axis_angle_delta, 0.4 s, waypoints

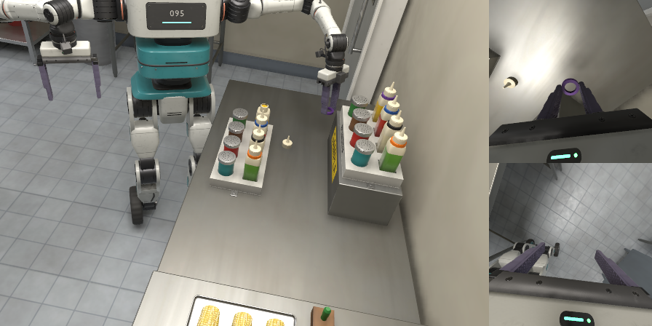R 360 -345 1057, 0 0 -100, 0 -100 0, 128. L 357 559 939, 13 8 -99, -44 90 1, 44. Base. Camera 1521 -191 1780, -71 26 -66, 26 96 11

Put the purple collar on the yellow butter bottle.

right position: 0.0 0.0 0.0
left position: -0.4 -14.3 5.2; rotation: -0.06 0.04 1.00 14.8; gripper: 3.4
base: 0.0 0.0 0.0
